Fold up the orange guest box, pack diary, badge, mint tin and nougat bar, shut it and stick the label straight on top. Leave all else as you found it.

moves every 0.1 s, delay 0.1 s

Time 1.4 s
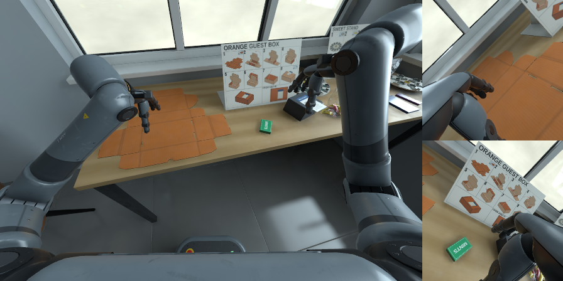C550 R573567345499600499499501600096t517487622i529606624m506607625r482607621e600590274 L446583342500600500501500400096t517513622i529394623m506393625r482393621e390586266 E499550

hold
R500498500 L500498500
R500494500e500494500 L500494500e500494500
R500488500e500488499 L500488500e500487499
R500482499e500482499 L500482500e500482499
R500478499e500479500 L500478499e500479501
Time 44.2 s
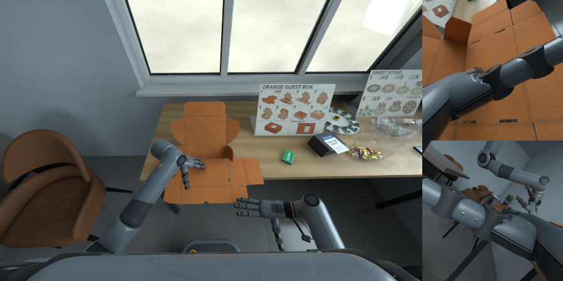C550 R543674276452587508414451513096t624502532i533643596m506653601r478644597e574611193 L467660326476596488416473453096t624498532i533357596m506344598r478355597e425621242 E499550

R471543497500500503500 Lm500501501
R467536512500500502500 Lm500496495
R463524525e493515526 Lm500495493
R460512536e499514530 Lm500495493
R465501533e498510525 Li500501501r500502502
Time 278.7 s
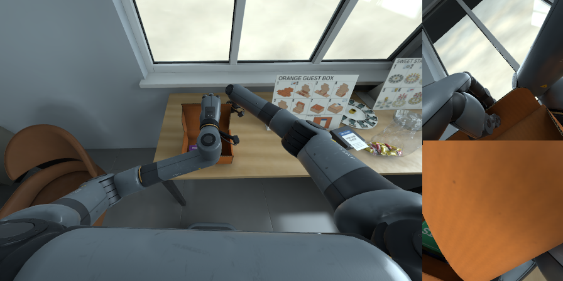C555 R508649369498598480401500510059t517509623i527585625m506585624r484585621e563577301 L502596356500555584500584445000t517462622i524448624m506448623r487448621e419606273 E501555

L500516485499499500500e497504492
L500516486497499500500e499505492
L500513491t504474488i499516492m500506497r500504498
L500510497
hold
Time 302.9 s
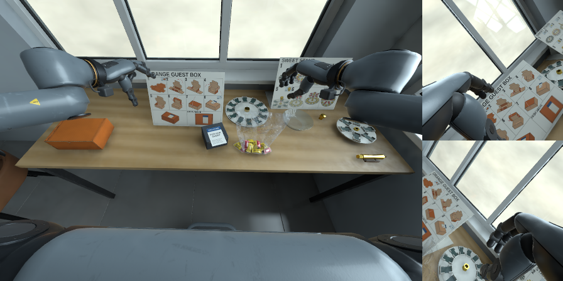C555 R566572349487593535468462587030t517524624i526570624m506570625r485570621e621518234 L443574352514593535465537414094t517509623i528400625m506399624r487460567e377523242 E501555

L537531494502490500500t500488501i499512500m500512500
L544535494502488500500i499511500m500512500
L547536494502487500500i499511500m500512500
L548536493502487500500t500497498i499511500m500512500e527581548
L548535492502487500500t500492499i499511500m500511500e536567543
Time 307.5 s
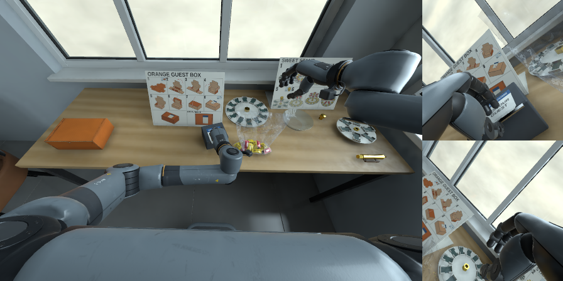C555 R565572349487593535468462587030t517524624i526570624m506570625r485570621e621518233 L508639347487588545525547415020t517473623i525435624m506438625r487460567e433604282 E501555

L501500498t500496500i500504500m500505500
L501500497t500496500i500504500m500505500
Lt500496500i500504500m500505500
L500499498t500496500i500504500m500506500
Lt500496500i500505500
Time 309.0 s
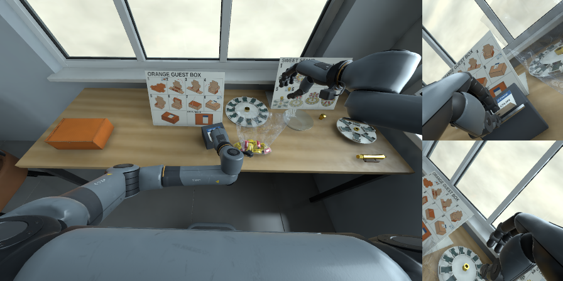C555 R565572349487593535468462587030t517524624i526570624m506570625r485570621e621518233 L508637346486588545525547415000t517461623i524447624m506448625r487460562e433603283 E501555

L498482506r500500497
L498478509
L497474513i500505498r500499497
L495472516
L495470514e497489511
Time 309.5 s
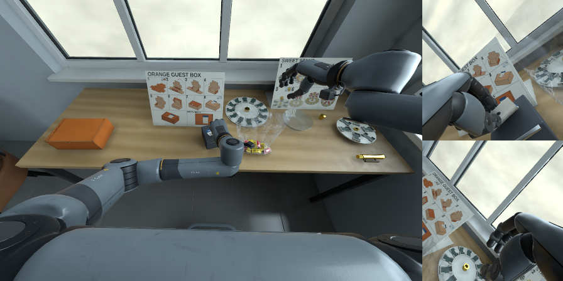C555 R566572349487593535468462587030t517524624i526570624m506570625r485570621e621518233 L507623352487588545525547415000t517461623i524447624m506450625r487459558e432600286 E501555

R499500500 L496470511m500506497r500499499e497488511
L498479506
L499493502
hold
hold
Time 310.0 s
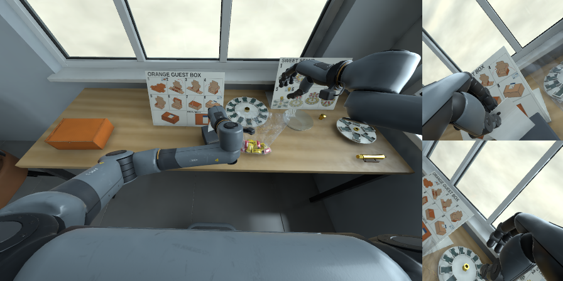C555 R565572349487593535468462587030t517524624i526570624m506570625r485570621e621518234 L506615355487588545525547415000t517461623i524447624m506450625r487458557e432597289 E501555

hold
L480485499499506500500
L460469498498512500500
L451463498497514499500e438481487
L450463498498514499500e439475483
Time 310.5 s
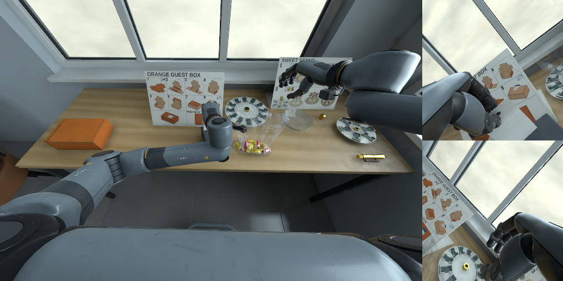C555 R565572349487593535468462587030t517524624i526570624m506570625r485570621e621518233 L492604355493589544513545411000t517461623i524447624m506450625r487458557e413592286 E501555

L453464498498514500500e442472477
L454464498498514500500e446468470
R502500500 L455463499498514500500e449462466
L453464499498513500500
L452464498498513500500
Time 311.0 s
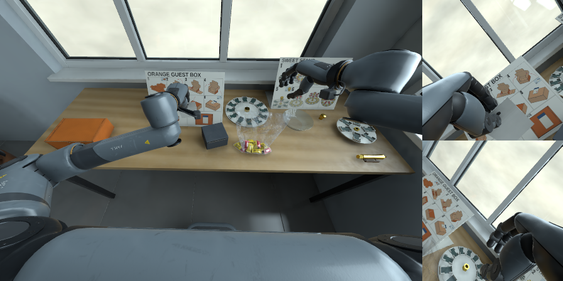C555 R565572349487593535468462587030t517524624i526570624m506570625r485570621e620518233 L470586354504591542490542410000t517461623i524447624m506450625r487458557e384573269 E501555

L453464498498514500500
L456466498498513500500
L459467499498511500500
L466471499498510500500e496444464
L473475499499509500500e500471476
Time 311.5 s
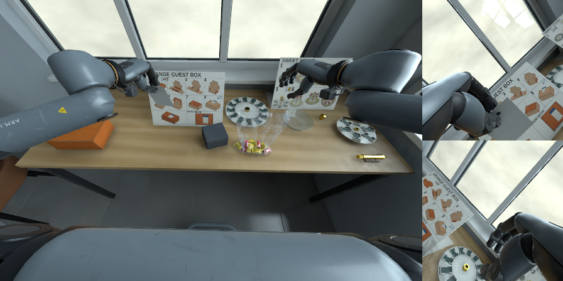C555 R566572350487593535468462587030t517524624i526570624m506570625r485570621e621518234 L445567353513593536467538414000t517461623i524447624m506450625r487458557e373541245 E501555

L483484500499505500500e498496487
L492494500e499502496
L498498501500500500500e500501500
hold
hold
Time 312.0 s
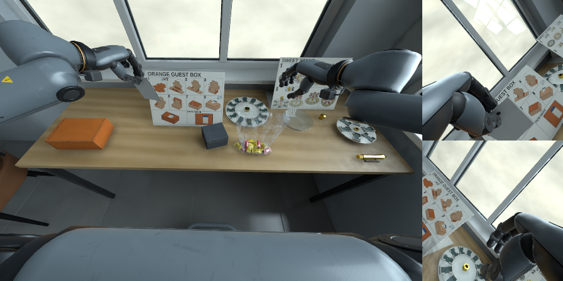C555 R566572349487593535468462587030t517524624i526570624m506570625r485570621e621518233 L440563353515593534463537415000t517461623i524447624m506450625r487458557e373540242 E501555

L500500499 B500500503
B500500508
B500500515
B500500523
R499500500 L498500500 B500500530
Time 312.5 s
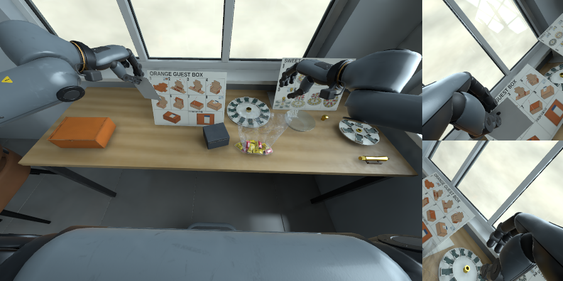C555 R565572349487593535468462587030t517524624i526570624m506570625r485570621e621518233 L440563353515593534463537415000t517461623i524447624m506450625r487458557e372540242 E501555

B500500536
B500500542
R499500500 B500500548
B500500554
L499500499 B500500558
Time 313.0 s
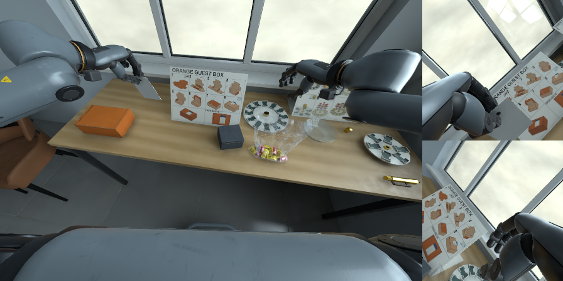C555 R565572350487593535468462587030t517524624i526570624m506570625r485570621e620518236 L440563353515593534463537415000t517461623i524447624m506450625r487458557e372540239 E501555

B500500563
R499499500 B500500568
B500500573
Lt500492497i500506497m500505497r500499500 B500500576
B500500579
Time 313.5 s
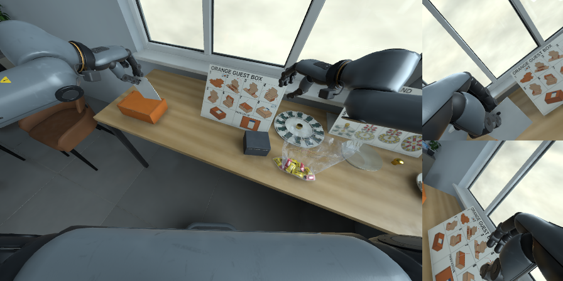C555 R565572350487593535468462587030t517524624i526570624m506570625r485570621e621519234 L440563352515593534463537415000t517461623i524447624m506450625r486458557e372541242 E501555

B500500582
B500500584
R499500500 B500500584
B500500584
B500500585
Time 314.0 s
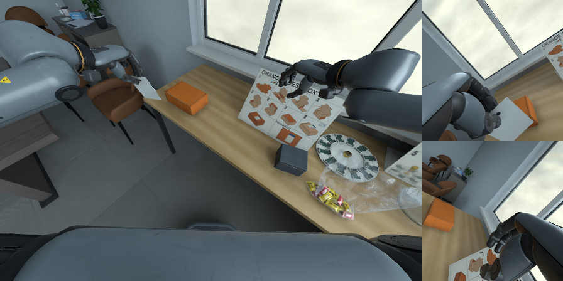C555 R565572350487593535468462587030t517524624i526570624m506570625r485570621e621519238 L440563352515593534463537415000t517461623i524447623m506450625r486457557e372541237 E501555

B500500583
B500500582
B500500581
B500500579
B500500575
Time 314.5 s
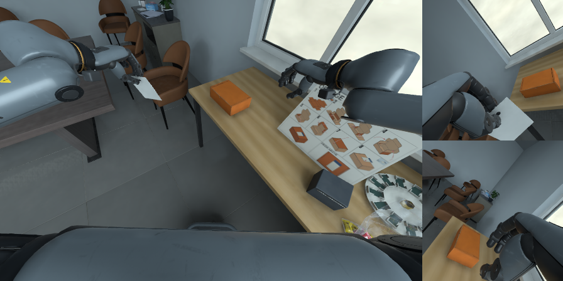C555 R565572350487593535468462587030t517524624i526570624m506570625r485570621e621519234 L440563352515593534463537415000t517461623i524447623m506450625r486457557e372541242 E501555

B500500570
B500500566
R501500499 B500500562
B500500557
B500500551
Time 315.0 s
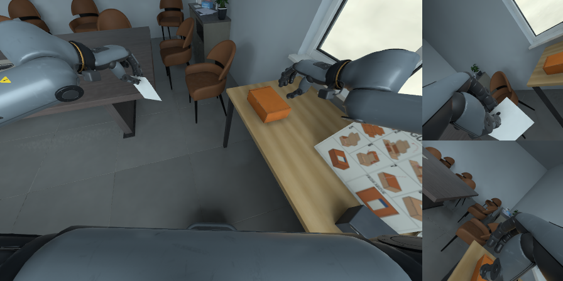C555 R565572350487593535468462587030t517524624i526570624m506570625r485570621e621519234 L440563352515593534463537415000t517461623i524447623m506450625r486457557e372541242 E501555

B500500544
L501500500 B500500537
B500500531
R502500500 B500500525
L501500500 B500500518
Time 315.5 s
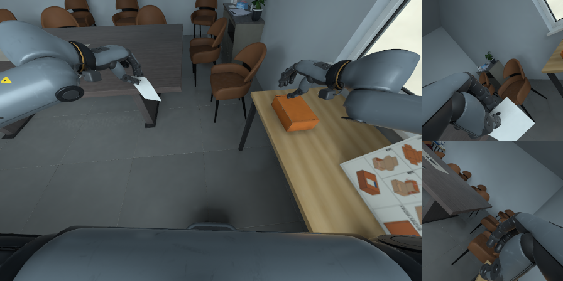C555 R565572350487593535468462587030t517524624i526570624m506570625r485570621e621518234 L440563353515593534463538415000t517461623i524447623m506450625r486457557e372541242 E501555

R501499499 L501500501 B500500511
hold
L501499500
hold
hold
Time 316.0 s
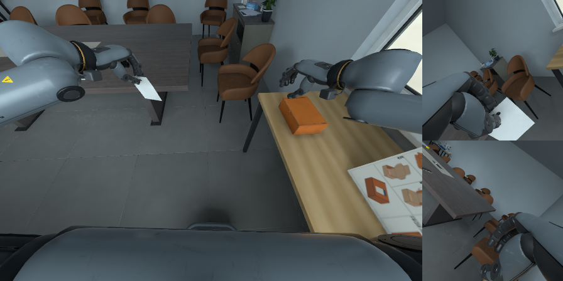C555 R566572349487593535468462587030t517524624i526570624m506570625r485570621e621517233 L440563353515593534463537415000t517461623i524447623m506450625r486457557e372540242 E501555

hold
hold
B500500497
B500500491
B500500488
B500500491
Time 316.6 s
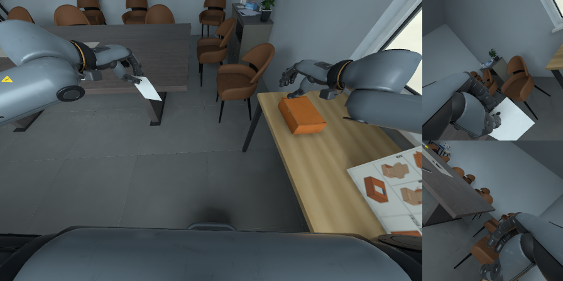C555 R566572349487593535468462587030t517524624i526570624m506570625r485570621e621518233 L440563353515593534463537415000t517461623i524447623m506450625r486457557e373540243 E501555

hold
hold
hold
hold
hold
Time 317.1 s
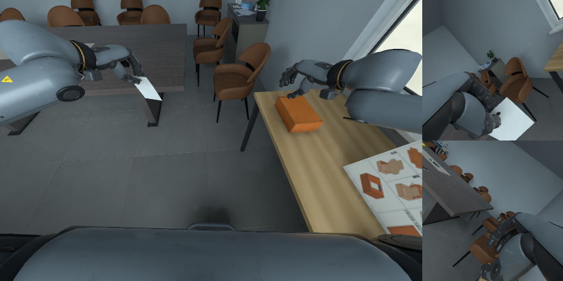C555 R566572349487593535468462587030t517524624i526570624m506570625r485570621e621518233 L440563353515593534463537415000t517461623i524447623m506450625r486457557e373540242 E501555

hold
B501500500
B506500500
B512500499
B519500499
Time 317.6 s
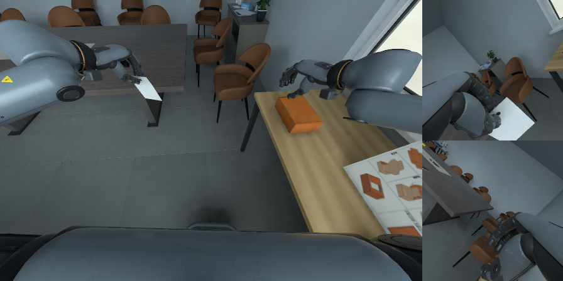C555 R566571350487592536468462587030t517524624i526570624m506570625r485570621e621518234 L440563353515593535463538415000t517461623i524447623m506450625r486457557e373540243 E501555

B525500499
B531500500
B536500500
B542500500
B547500499
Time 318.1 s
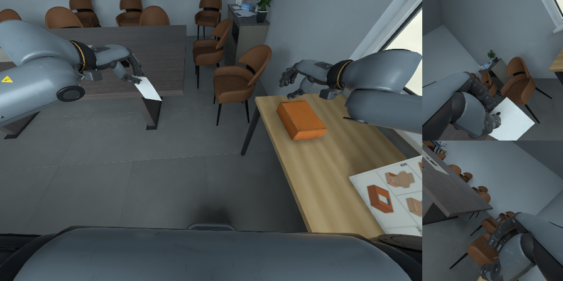C555 R566572350487593536468462587030t517524624i526570624m506570625r485570621e621518234 L440563353515593535463538415000t517461623i524447623m506450625r486457557e372540243 E501555

B552500499
B556500499
B560500499
B564500499
B566500499
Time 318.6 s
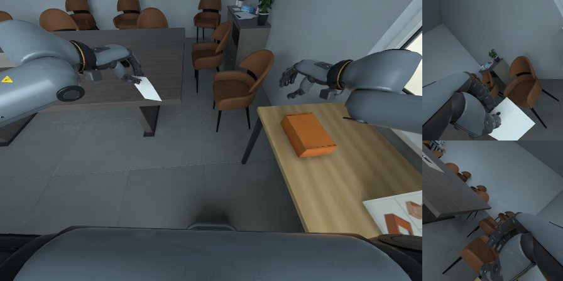C555 R566572349487593536468462587030t517524624i526570624m506570625r485570621e621518237 L440563353515593534463538415000t517461623i524447623m506450625r486457557e373540246 E501555

B568500499
B571500499
B572500500
B573500500
B572500499
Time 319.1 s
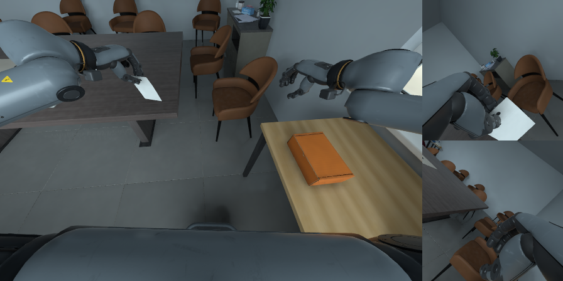C555 R566572349487593535468462587030t517524624i526570624m506570625r485570621e621518233 L440563353515593534463537415000t517461623i524447623m506450625r486457557e372540242 E501555

B572500499
B572500499
B569500499
B569500499
B565500499
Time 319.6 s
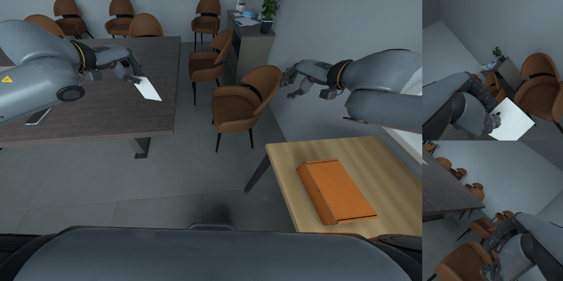C555 R566572349487593535468462587030t517524624i526570624m506570625r485570621e621517237 L440563353515593534463537415000t517461623i524447623m506450625r486457557e373540246 E501555

B562500499
B559500499
B554500500
B550500500
B545500500
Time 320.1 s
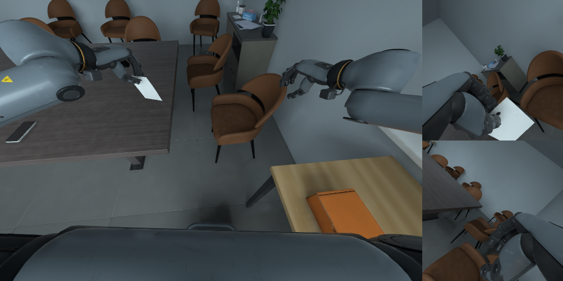C555 R566572349487593535468462587030t517524624i526570624m506570625r485570621e621517235 L440563353515593534463537415000t517461623i524447623m506450625r486457557e372540244 E501555

B540500499
B534500499
B528500500
B522500500
B516500500
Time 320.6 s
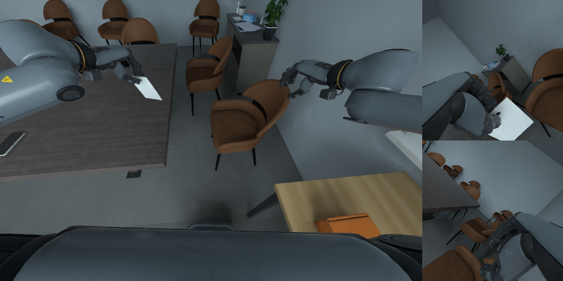C555 R566572349487593535468462587030t517524624i526570624m506570625r485570621e621517234 L440563353515593534463537415000t517461623i524447623m506450625r486457557e372540243 E501555

B510500500
hold
hold
hold
hold
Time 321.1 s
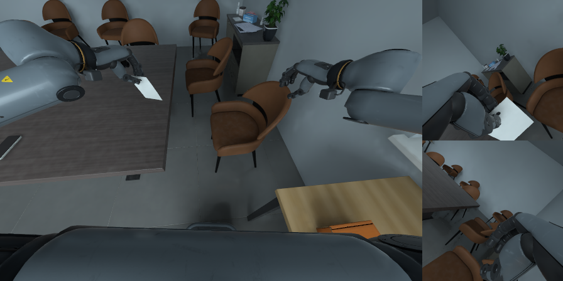C555 R566572349487593535468462587030t517524624i526570624m506570625r485570621e621518234 L440563353515593534463537415000t517461623i524447623m506450625r486457557e372540242 E501555

hold
hold
B500500498
B500500493
B500500484
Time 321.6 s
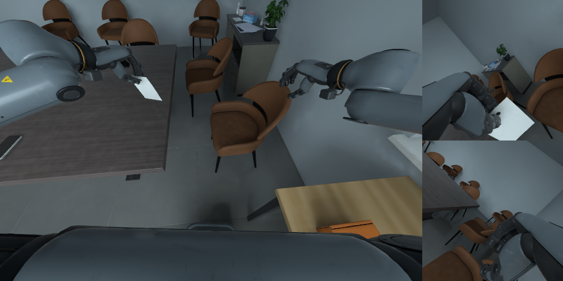C555 R566572349487593535468462587030t517524624i526570624m506570625r485570621e621518233 L440563353515593534463537415000t517461623i524447623m506450625r486457557e373540242 E501555

B500500476
B500500468
R502500500 L502500501 B500500462
B500500456
B500500450
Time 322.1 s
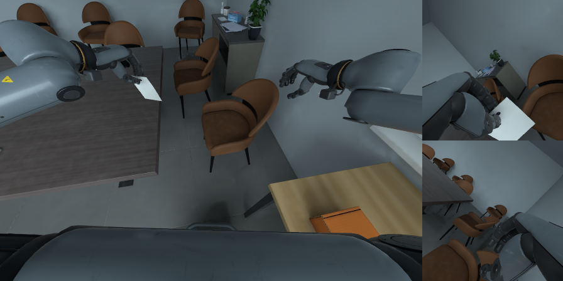C555 R566572349487593535468462587030t517524624i526570624m506570625r485570621e621517231 L441563353515593534463537415000t517461623i524447623m506450625r486457557e373539244 E501555

B500500444
R501500499 B500500438
L501500500 B500500433
B500500429
B500500426
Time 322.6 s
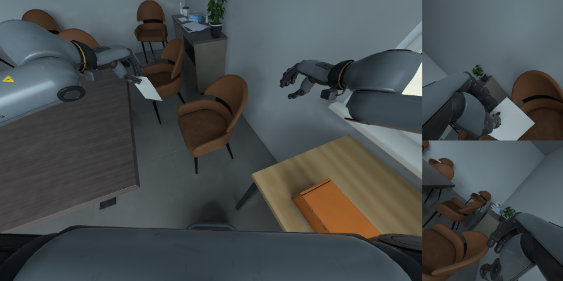C555 R566572349487593535468462587030t517524624i526570624m506570625r485570621e621517229 L441563353515593534463537415000t517461623i524447623m506450625r486457557e374539246 E501555

L501499499 B500500423
B500500420
B500500418
L500500500 B500500415
B500500415
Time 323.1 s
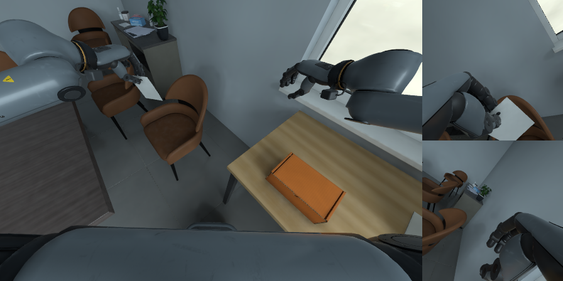C555 R566572349487593535468462587030t517524624i526570624m506570625r485570621e621517229 L441563353515593534463537415000t517461623i524447623m506450625r486457557e374539246 E501555

B500500416
B500500416
B500500418
B500500421
B500500423
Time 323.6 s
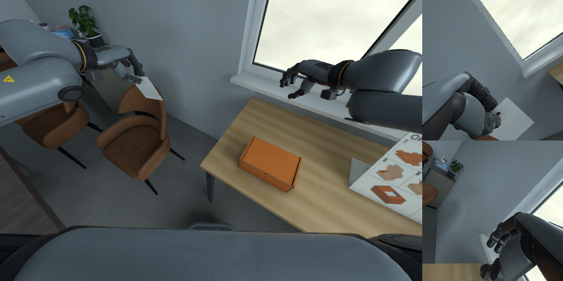C555 R566572349487593535468462587030t517524624i526570624m506570625r485570621e620517233 L441563353515593534463537415000t517461623i524447623m506450625r486457557e373539242 E501555

B500500426
B500500432
B500500436
B500500441
B500500447
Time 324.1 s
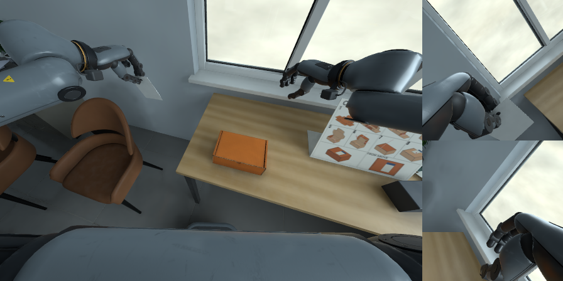C555 R566572349487593535468462587030t517524624i526570624m506570625r485570621e620517233 L441563353515593534463537415000t517461623i524447623m506450625r486457557e373539242 E501555

B500500453
L499500500 B500500460
R499500500 B500500467
L499500499 B500500474
L499500499 B500500481
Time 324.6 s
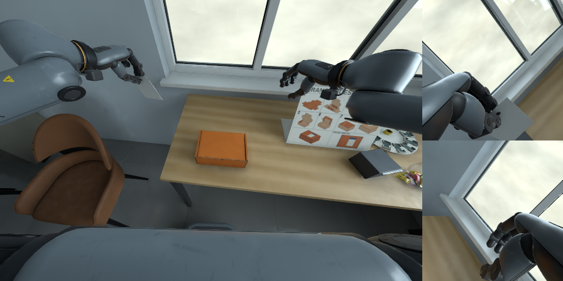C555 R566572349487593535468462587030t517524624i526570624m506570625r485570621e620517232 L441563353515593534463537415000t517461623i524447623m506450625r486457557e373539243 E501555

R499499500 B500500488
L499500500
R499500501
hold
hold
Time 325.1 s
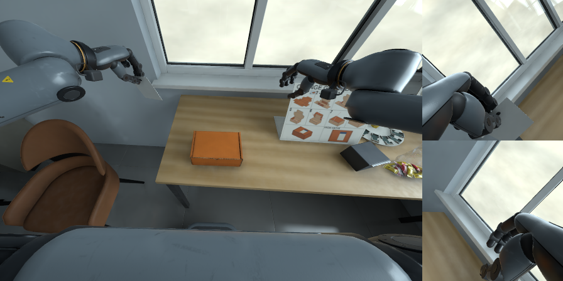C555 R566572350487593535468462587030t517524624i526570624m506570625r485570621e621518233 L440563353515593534463537415000t517461623i524447623m506450625r486457557e373540242 E501555

hold
R500500499
hold
hold
hold
L506510499501499500500
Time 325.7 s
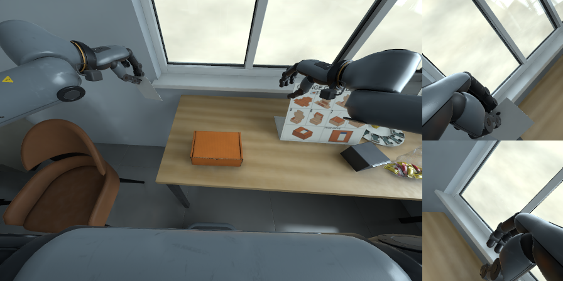C555 R566572349487593535468462587030t517524624i526570624m506570625r485570621e621517233 L440563353515593534463537415000t517461623i524447623m506450625r486457557e373540242 E501555

L513522498502498500500
L521534497503498500500
L527543496504498500500
L530546496504498500500
L532547495505497500500
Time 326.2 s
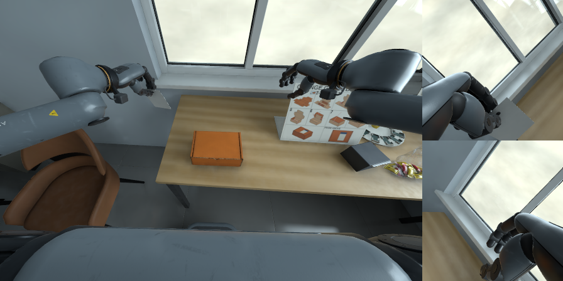C555 R566572349487593535468462587030t517524624i526570624m506570625r485570621e620517233 L450579352513591539466541416000t517461623i524447623m506450625r486457557e373555248 E501555

L534542495505497500500
R500502500500499500500 L538536494506497500500
R497511500499496499500 L544527493507496500500
R494522500498492498500 L549521492507495501500
R491535500497487496500 L552515493508495501500
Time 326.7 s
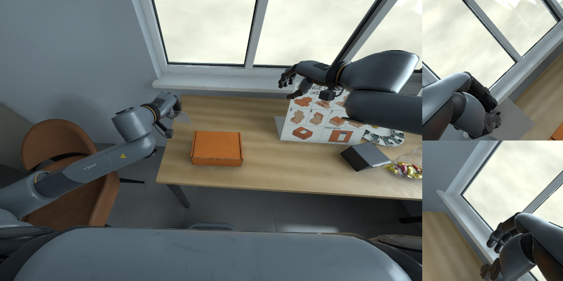C555 R564577349486593533462464585030t517524624i526570624m506570625r485570621e624525236 L474600348510586551473551419000t517461623i524448623m506450625r486457557e388590257 E501555

R487545500495482495500 L554513493508495500500e545539520
R482547500495479495500 L555512492508495500500e547533519
R480543500495478494500 L554512492508495500500e550529517
R481537499495478494500 L553512492508495500500e551524515
R481531499495478494500 L549514492508496500500e547517511
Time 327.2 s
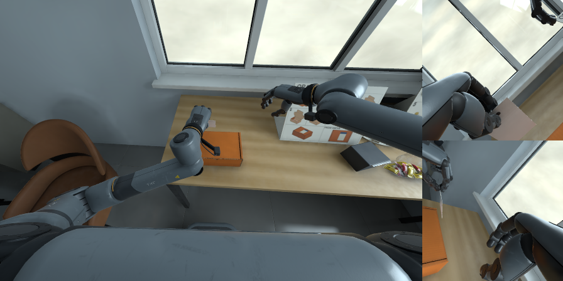C555 R555598348485597520432476570030t517524624i526570624m506570625r485570621e626551249 L500605345504578563480562424000t517461623i524448623m506450625r486457557e415608266 E501555

R481528499495478494500 L531524493506498500500e526510501
R480527499495478494500 L510535494e504505492
R478526499495478494500 L498537488501500499500e494504486
R478526500494478494500 L496532480e493504484
R479526499494477494500 L498529478501501500500e494504485
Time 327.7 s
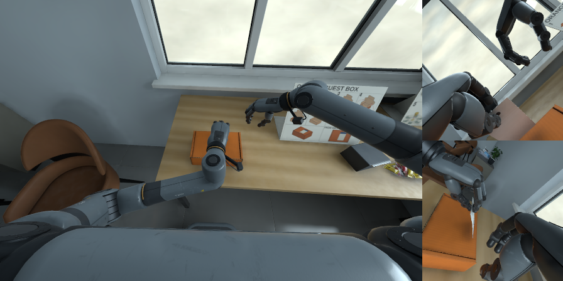C555 R544614347491599504408490537030t517524624i526570624m506570625r485570621e618565265 L511621340502573569483568428000t517461623i524447623m506450625r486457557e420612262 E501555

R481526499495478494500 L499528481e495504487
R485521499496483495500 L499523486501500500500e498503491
R488515499497488496500 L499518490e499502494
R494508500499494498500 L499511494e500501496
L500507497e500500498
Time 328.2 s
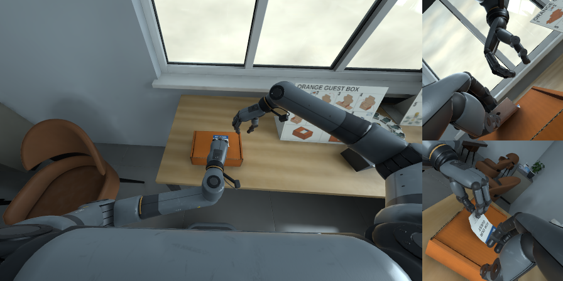C555 R536626346500600495400500505030t517524624i526570624m506570625r485570621e609571277 L510633331502572570483569430000t517461623i524448623m506450625r486457557e418613257 E501555

R501500500500500500500
Lt502492498m500505498
L500500500
hold
Lt501491497i499507498
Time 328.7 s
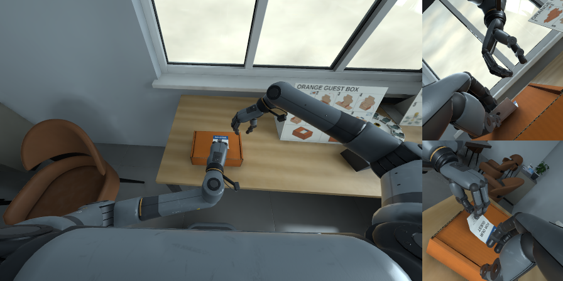C555 R536626347500600495400500505030t517524624i526570624m506570625r485570621e609571277 L510634331502572570483569430000t517461623i524448623m506450625r486457557e418614257 E501555

hold
R500499499
hold
hold
hold
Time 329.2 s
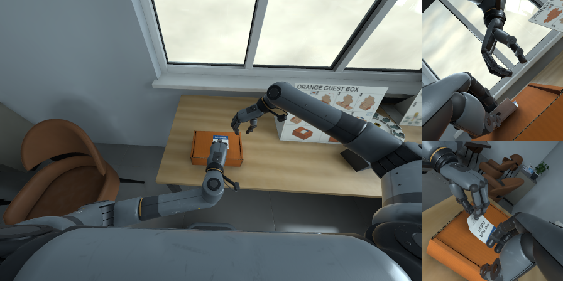C555 R536626346500600495400500505030t517524624i526570624m506570625r485570621e609571277 L510634331502572570483569430000t517462623i524448624m506450625r486457557e418614257 E501555

R484504499 L501500501500499500500
R468508498
R461509498 L501500502500499500500
R461509498 L500500502500499500500
R461509498
